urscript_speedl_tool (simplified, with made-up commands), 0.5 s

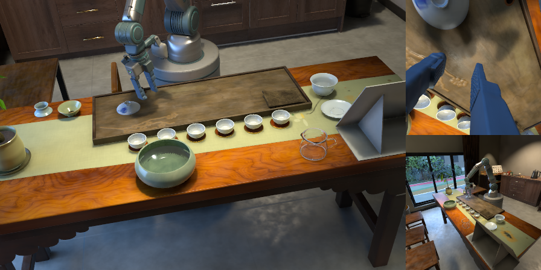R -249 892 1453, 19 98 8, 66 -19 73, 44. Base. Camera 977, -4 61 79, 100 6 0

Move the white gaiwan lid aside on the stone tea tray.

speedl(in_tool([0.140, -0.094, -0.034, 0.02, 0.08, 0.21]), a=5)
rq_move(130)
set_base([0.000, 0.000, 0.000])
